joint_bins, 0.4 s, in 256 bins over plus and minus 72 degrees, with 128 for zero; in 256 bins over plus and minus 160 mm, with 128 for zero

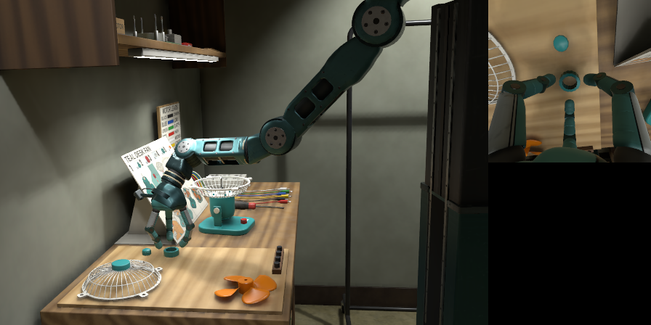R joints 21 36 50 38 -69 108, 595 -135 50, 2 -1 -100, -75 -66 -1, 53, tips 0 -35 152, 30 17 153, -30 17 153. Torso joints 812. Base. Camera 383 1102 495, 1 -98 -19, -100 0 -3

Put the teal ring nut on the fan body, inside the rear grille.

128 135 108 130 137 121 92 128 128 128 128 128 128 128 128 128 128 128 128 128
